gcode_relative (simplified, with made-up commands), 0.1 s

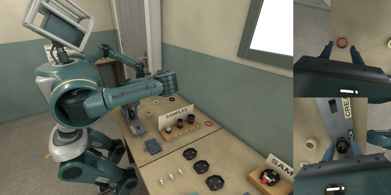R 278 -1 50, 0 0 -100, -100 1 0, 48. L 463 265 33, 0 0 -100, -5 -100 0, 54. Base. Camera 103 -684 598, 33 79 -53, 90 -43 -8

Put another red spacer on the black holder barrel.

T1 G91 G1 X0.1 Y0.0 Z0.0 A0.0 B0.4 C11.3 S47.9
